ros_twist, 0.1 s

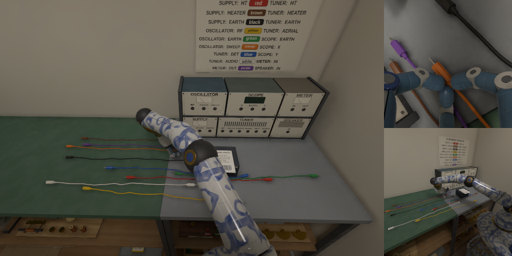R 615 217 6, 10 -54 -84, -14 83 -55, 7, tips 0 -13 131, 11 6 132, -8 2 133. Base. Head 1 39. Camera 25 153 620, 78 2 -63, 2 -100 0

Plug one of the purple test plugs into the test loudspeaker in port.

twist: {linear: {x: 0.000, y: 0.000, z: 0.000}, angular: {x: 0.00, y: 0.00, z: 0.00}}
gripper: {position: 0.000}
thumb: {thumb_x: 0.000, thumb_y: 0.000, thumb_z: 0.000}
index: {index_x: 0.000, index_y: 0.000, index_z: 0.000}
middle: {middle_x: 0.000, middle_y: 0.000, middle_z: 0.000}
cmd_vel: {linear: {x: 0.000, y: 0.000}, angular: {z: 0.00}}
head: {pan: 0.00, tilt: 0.00}
